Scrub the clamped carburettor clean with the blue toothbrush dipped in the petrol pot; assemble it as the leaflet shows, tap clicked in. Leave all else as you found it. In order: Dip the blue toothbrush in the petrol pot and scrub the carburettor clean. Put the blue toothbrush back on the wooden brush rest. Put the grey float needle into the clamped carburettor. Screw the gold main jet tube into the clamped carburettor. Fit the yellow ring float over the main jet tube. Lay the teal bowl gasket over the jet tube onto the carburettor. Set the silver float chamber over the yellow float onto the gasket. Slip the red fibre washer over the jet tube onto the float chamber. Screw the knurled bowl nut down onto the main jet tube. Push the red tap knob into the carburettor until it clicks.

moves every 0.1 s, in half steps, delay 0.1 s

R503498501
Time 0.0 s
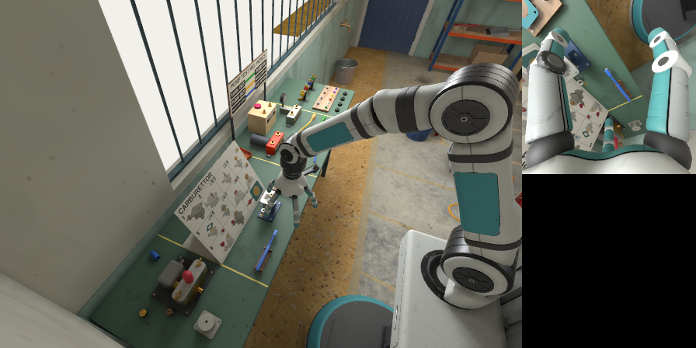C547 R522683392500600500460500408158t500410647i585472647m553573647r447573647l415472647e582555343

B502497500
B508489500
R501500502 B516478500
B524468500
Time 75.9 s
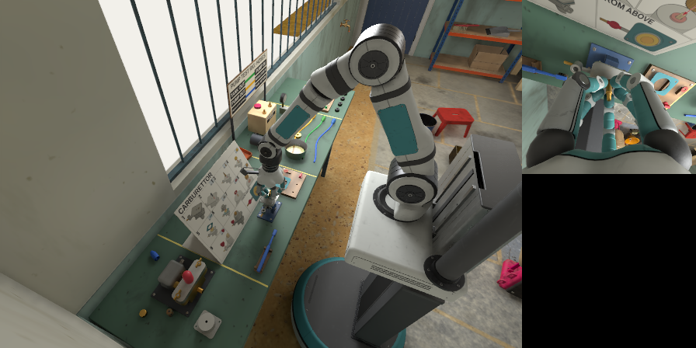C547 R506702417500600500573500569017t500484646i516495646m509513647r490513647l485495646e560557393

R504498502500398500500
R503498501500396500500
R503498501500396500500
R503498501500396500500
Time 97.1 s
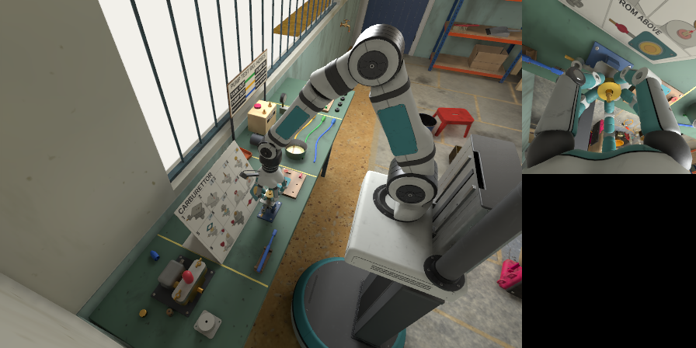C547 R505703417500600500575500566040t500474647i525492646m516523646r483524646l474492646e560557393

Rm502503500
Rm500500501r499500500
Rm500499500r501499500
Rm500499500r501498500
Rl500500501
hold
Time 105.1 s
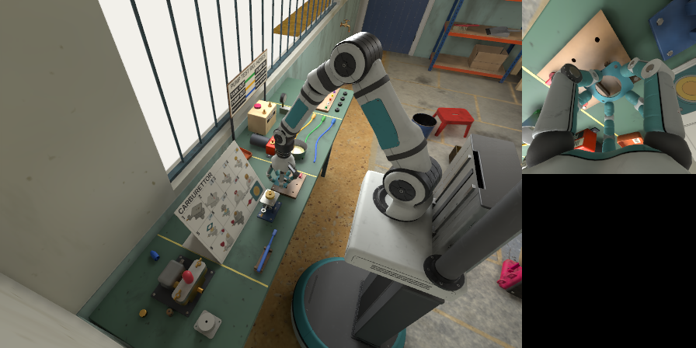C547 R520716452500600500410500543054t500471647i538488646m522531646r479530646l463488646e560565413

R477416446
R473412439
R472414435
R469420430
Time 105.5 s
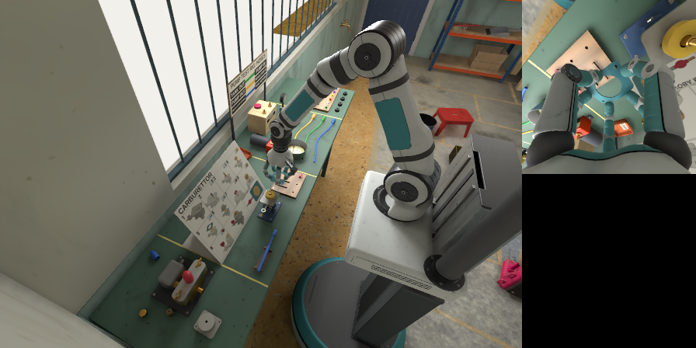C547 R514698440500600500410500543054t500471647i538488646m522531646r479530646l463488646e567555399

R467430426
R464460421
R465494423
R478524448
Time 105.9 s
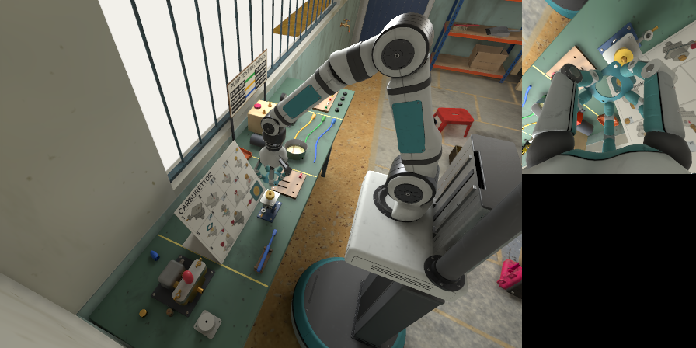C547 R507686423500600500410500543054t500471647i538488646m522531646r479530646l463488646e570552389

R492536479
R501526497
R503508501
hold
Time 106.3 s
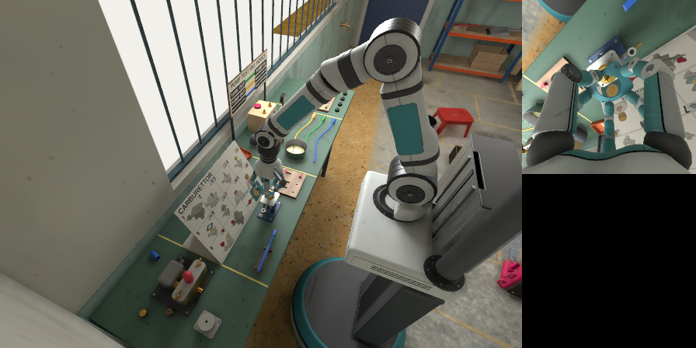C547 R504692418501600500410501543054t500471647i538488646m522531646r479530646l463488646e566553390

hold
R507508500
R510520501500498500500
R508528502
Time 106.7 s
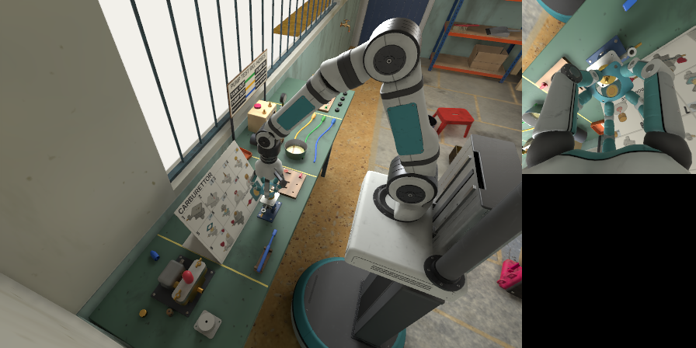C547 R505693418500600500409500542054t500471647i538488646m522531646r479530646l463488646e565554391

R505532501
R503530501
R503526501
R503518501
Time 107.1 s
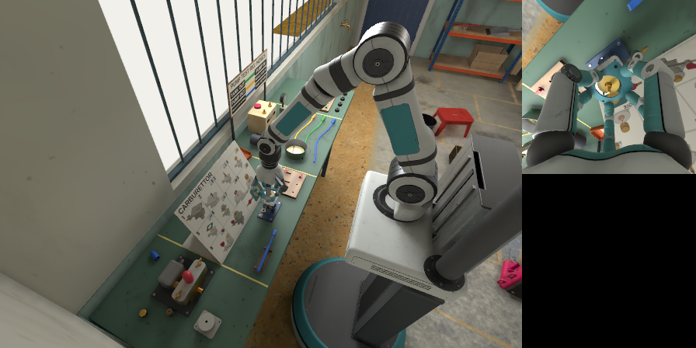C547 R505700418501600500409501542054t500471647i538488646m522531646r479530646l463488646e561557393

R503514501
R503512501
R503510501
R503506501
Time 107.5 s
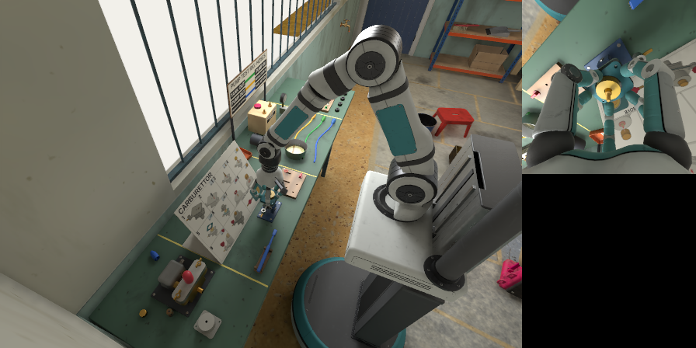C547 R505704418501600500409501542054t500470647i538488646m521531646r479530646l463488646e559558394

hold
hold
Rt500503498r502497499
Rt500498500i500500499m501500500r500499500l499500500
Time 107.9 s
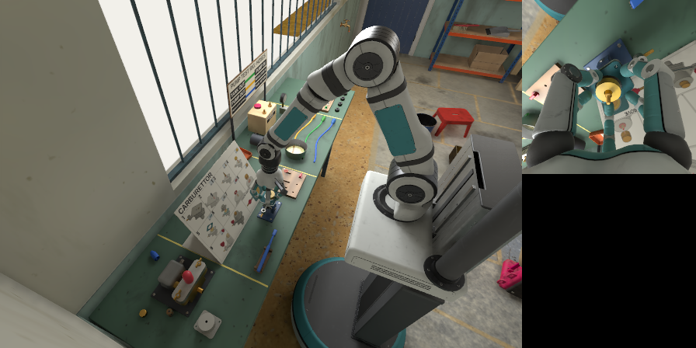C547 R505704418501600500409501542054t500470647i538488646m521531646r479530646l463488646e558558394

Rt500489500i504499500m504504500r496505500l495498500
Rt500483500i507498500m506508500r494508500l492497500
Rt500485500l493498501
Ri504498501
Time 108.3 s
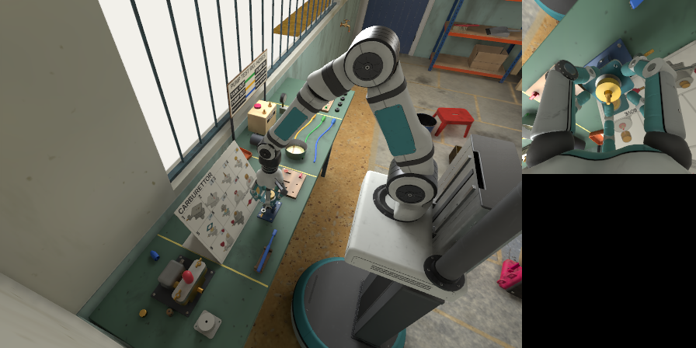C547 R505704418501600500409501542071t500457647i543486646m526536646r475535646l458486646e558558394

Rm502502500r498502500
hold
hold
hold
R503476501t500503500i496501500m498498500r502498500l504501500
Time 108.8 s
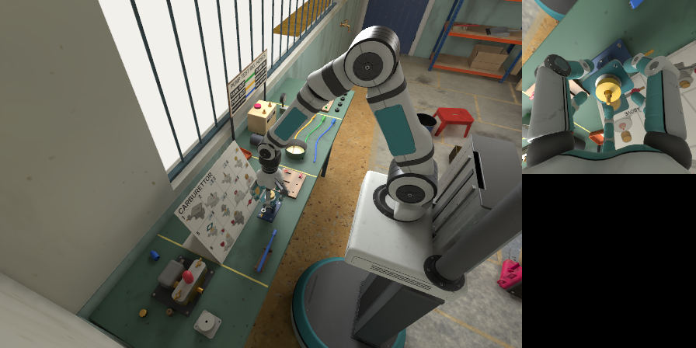C547 R505704418501600500409501542080t500452647i546485647m528539646r472538646l455486647e558558394

R502450499t500505500i495502500m497496500r503496500l505502500
R501424495501502502500i495502500l505502500
R499414482500504500500t500505500i495502500m497496500r502496500l504501500
R491436450500508500500t500501500i499501500m500499500r500499500l501500500
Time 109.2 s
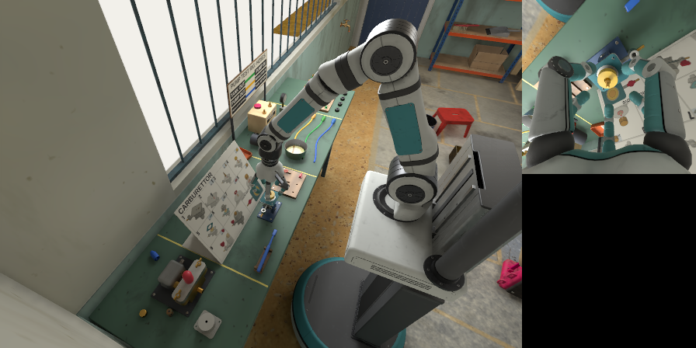C547 R505690416500600500410500543070t500458647i540487647m525535646r475535646l460487647e568552389

R480470421500510500500t500504499i495502498m497496499r503496499l506502498
R477498404500508500500t500501500i499500500m500499500r501500500l501500500
R478514401498508501500i498500500m499499500r501500500l502500500
R478522401498508501500t500502500i496501500m498497500r502497500l503501500
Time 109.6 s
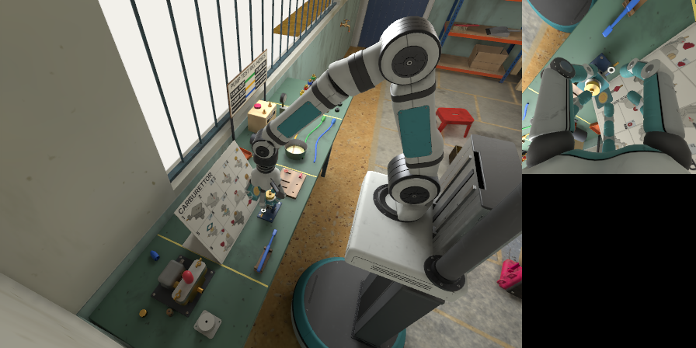C547 R500688396500600501413500549065t500460646i538488646m524533646r476533646l463488646e569551381

R479522403498508501500t500500501i499500500m500500501r500500501l501500500
R476522402498508501500i501500500l499500500
R474522403498508501500t500499500r499501500
R471522405498508501500
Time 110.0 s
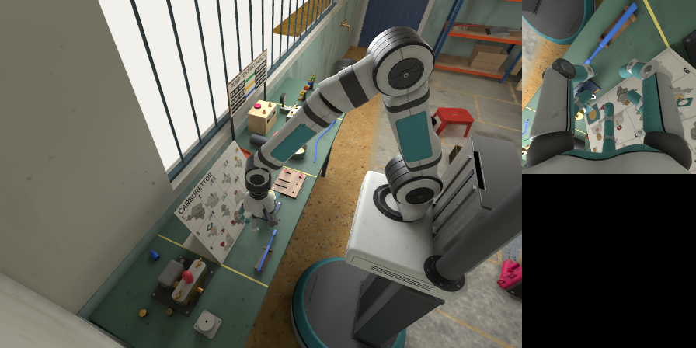C547 R494693375500600501416499555065t500460647i537488646m524532647r476533647l463488646e562554374

R465522407498508501500
R460522410498508501500l499500500
R456520412498508501500
R450520413498508501500
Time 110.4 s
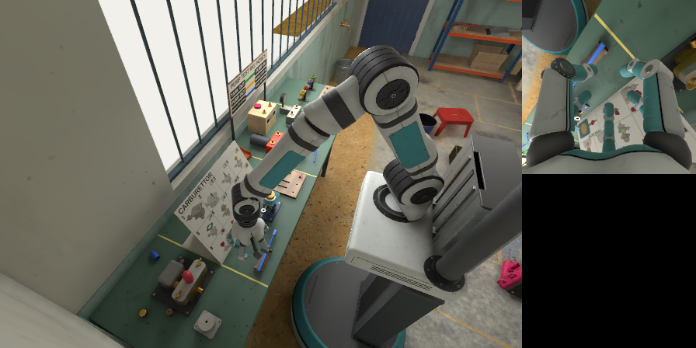C547 R485698354500600501420499560065t500460646i538488646m524533647r476533646l462488646e553560366

R445520416498508501500
R443522420498508501500
R441520421498508501500
R439520422498508501500
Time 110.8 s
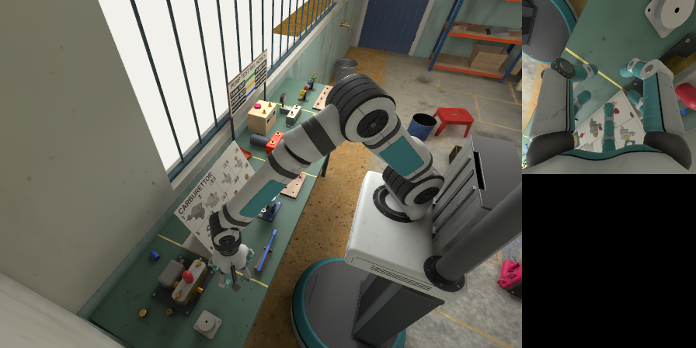C547 R472703336500600501424500565065t500460646i538488646m524533647r476533646l462488646e542569357

R439520422498508501500
R442520423498506501500
R445518428499506503500
R459514443499506503500
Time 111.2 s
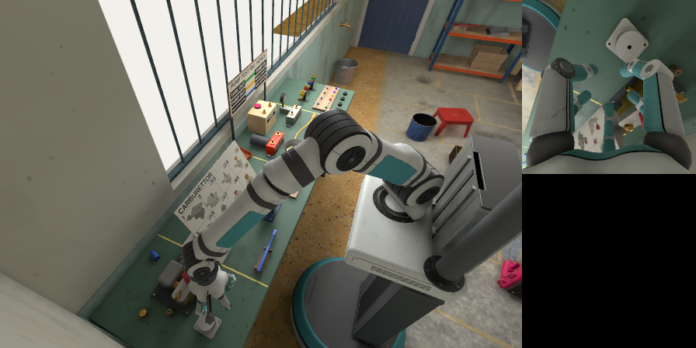C547 R459708319500600500427500569065t500460646i538488646m524533647r476533646l462488646e534582348

R473508463498504501500
R488502484
hold
R503496501
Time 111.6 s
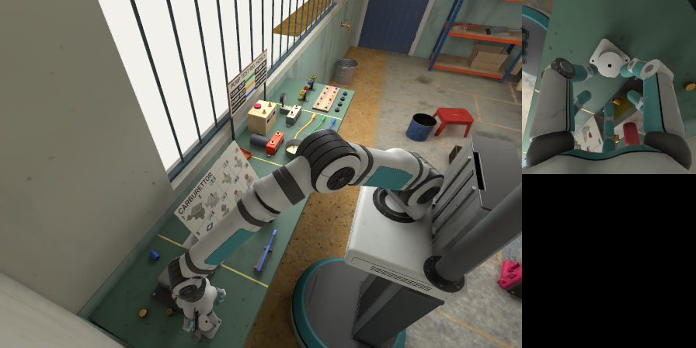C547 R455710313500600500429500570065t500460646i538488646m524533647r476533646l462488646e532587345

hold
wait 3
R502496503
hold
hold
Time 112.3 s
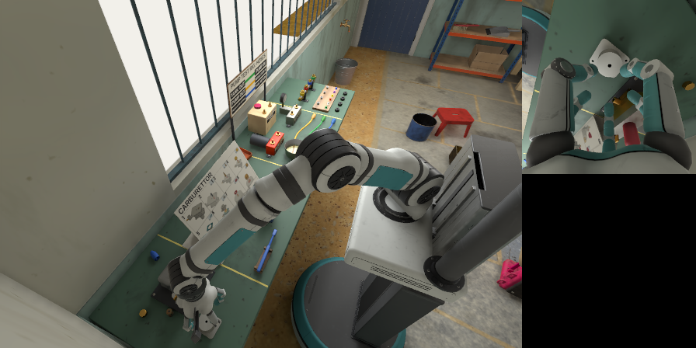C547 R455709314500600500429500570065t500460646i538488646m524533647r476533646l462488646e532587345

hold
R505516485
R506536471
R507546473502502499500
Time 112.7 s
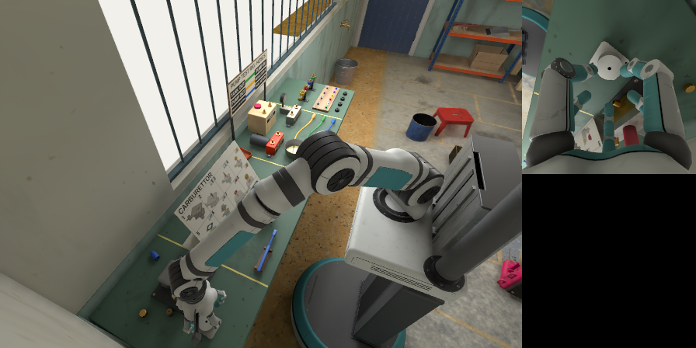C547 R455713310500600500429500570065t500460646i538488646m524533647r476533646l462488646e531590343

R506544482
R503540493
R503534501
R503518501
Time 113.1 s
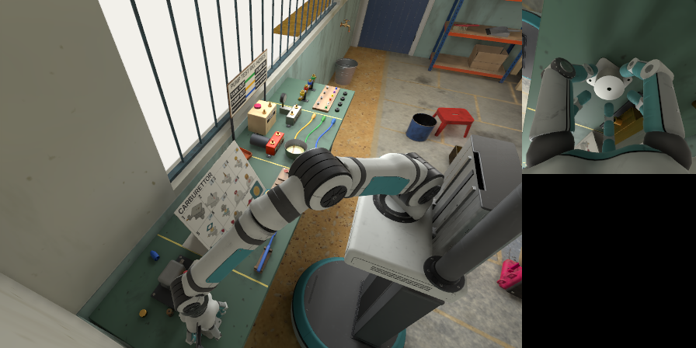C547 R455723308501600501429500571065t500460646i538488646m524533647r476533646l462488646e528596341

R503504501
hold
Rt500501500i499500500m498498499l501500500
Rt500505500i496501500m497495499r502497500l504501500
Rm497496500
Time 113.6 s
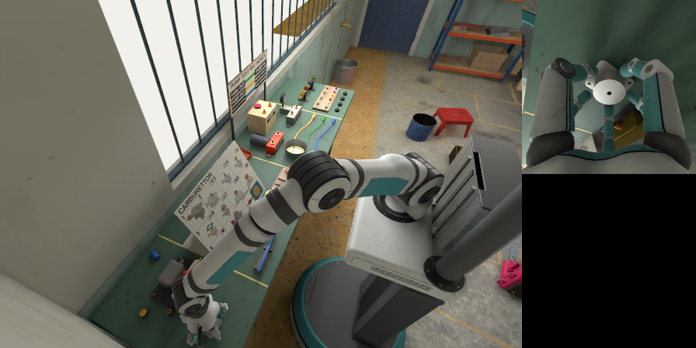C547 R455724308500600501429500571062t500461646i537488646m523531646r477532646l463488646e528597341

Rt500505500i496502500m497497500l504501500
Rt500505500i496502500m497497500r502497500l504501500
Rt500505500i496501500m497496500r502497500l504501500
Rt500505500i496501500l504501500
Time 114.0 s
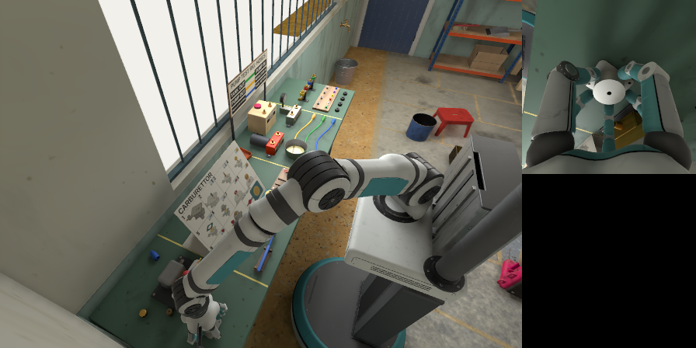C547 R455724308500600500429500571051t500468646i532490646m519527646r479529646l468489646e528597341

Rt500505500i496501500m498496500r502497500l504502500
Rt500499500i496501500m501500500r502497500l504502500
Rt500499500i500500501l502501500
Ri501500500r501499501l500499500
Rt500507498i493502497m495493497r503495498l507502497
Rt500512496i485505494m490487494r507490495l514504494
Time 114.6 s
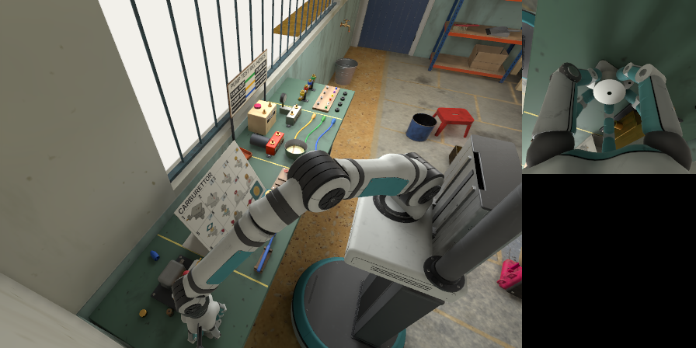C547 R455724308500600500429500571048t500469647i530490647m519526647r481526647l471490647e528597341

Rt500515494i480506491m488483491r511485492l519506491
hold
Ri482506492
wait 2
R505478504501504502500
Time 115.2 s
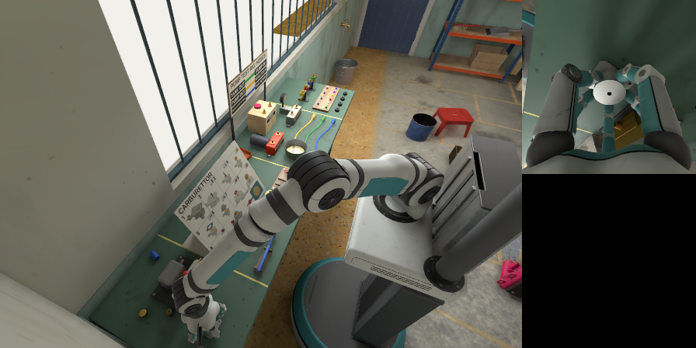C547 R455724308500600500429500571045t500471646i528491646m518525646r482525646l472491646e528597341

R509460511501512502500
R527452533498520501500
R544456558500526500500
R556458574500530500500
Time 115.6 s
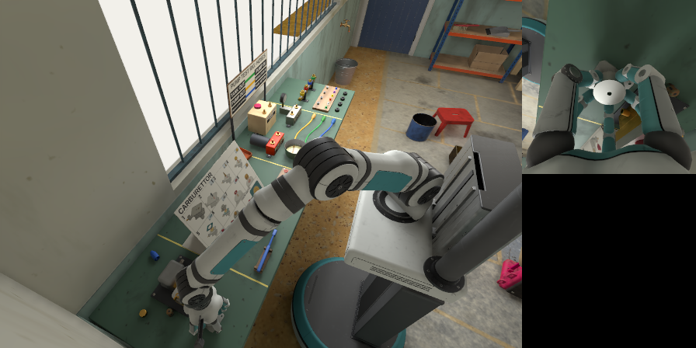C547 R460715315500600500440499580045t500471646i528491646m518525646r482525646l472491646e532586345

R562462579500530500500
R564466583500532500500
R563468581501534497500
R564468583501534497500
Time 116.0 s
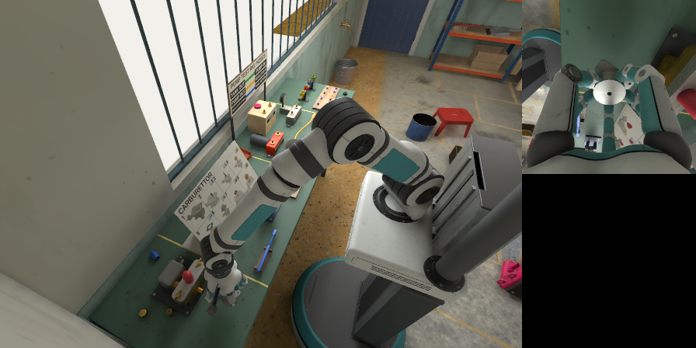C547 R474708333500600500461500592045t500471646i528491646m518525646r482525646l472491646e541571355

R562466584502534499500i483506492m490483492r511487493l517507492
R559466586502534499500
R555466588500534500500
R552466590500534500500
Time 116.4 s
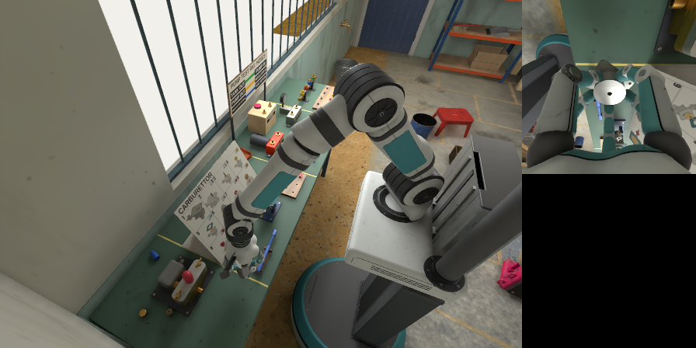C547 R486701351500600500486500599045t500471646i528491646m518525646r482525646l472492646e551561364

R546466591502536499500
R541468595502536499500
R537468597502534499500
R531466598502534499500
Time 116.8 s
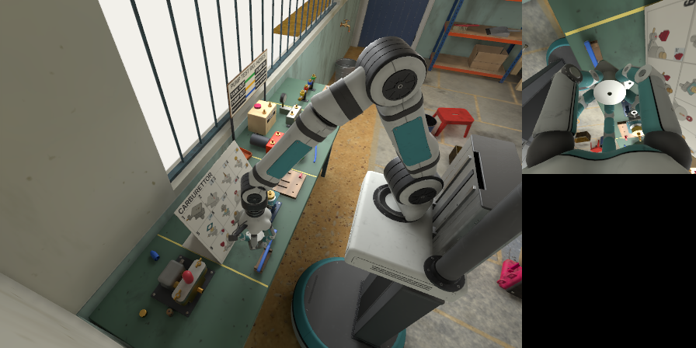C547 R495694372500600500513500599045t500472646i528491646m518525646r482525646l472492646e561554373

R527466598500534500500
R525466599500534500500
R524468602502534499500
R524468602502532499500i483507492m489483491r510486493l517505492
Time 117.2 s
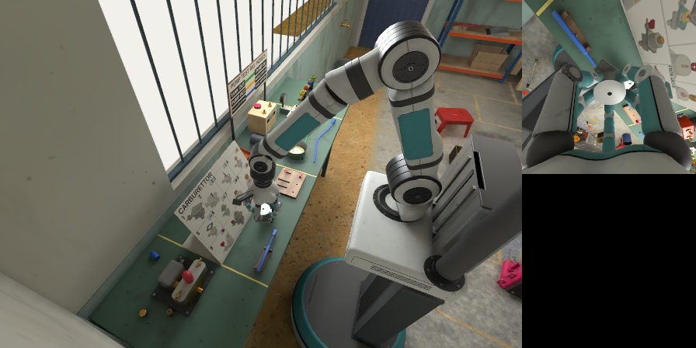C547 R500687394500600500539500592045t500472646i528491646m518525646r482525646l472492646e569551381

R525470599502530499500
R524482593502532499500
R519496582502532499500
R513514553502528499500
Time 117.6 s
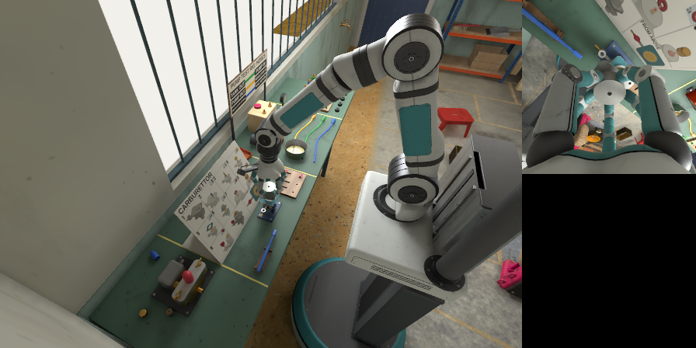C547 R505684414501600500560500580045t500472646i528491646m518525646r482525646l472491646e572550386

R507526524502524499500
R504518507
R501504502501504502500
hold
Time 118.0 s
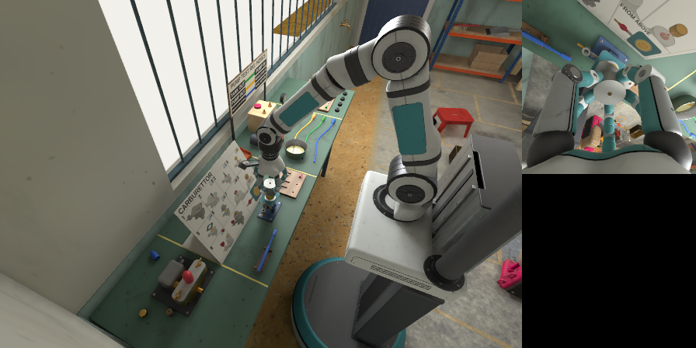C547 R506688417501600500569499573045t500471646i528491646m518525646r482525646l472491646e570552389

hold
R502512499500496500500
R502526499500492500500
R503532501500490500500
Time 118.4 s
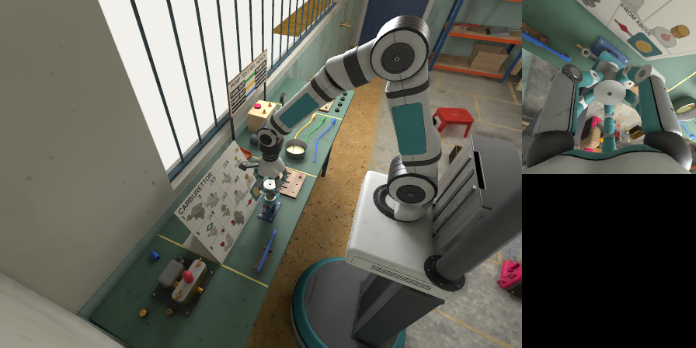C547 R506691417501600500567499575045t500471646i528491646m518525646r482525646l472491646e568553389

R503532501500490500500
R503526501500492500500
R503518501
R503514501
